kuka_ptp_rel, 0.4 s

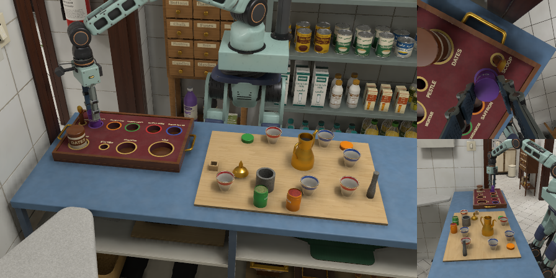R joints 43 57 -18 62 16 63 -12, 431 -504 88, 0 0 -100, -75 -66 0, 41. Torso joints 417. Base. Camera 1681 76 904, -81 -11 -58, -14 99 0

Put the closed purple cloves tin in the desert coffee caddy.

PTP_REL {A1 0.09, A2 0.85, A3 0.18, A4 0.09, A5 0.13, A6 -0.94, A7 -0.07}
GRIP(29.9)
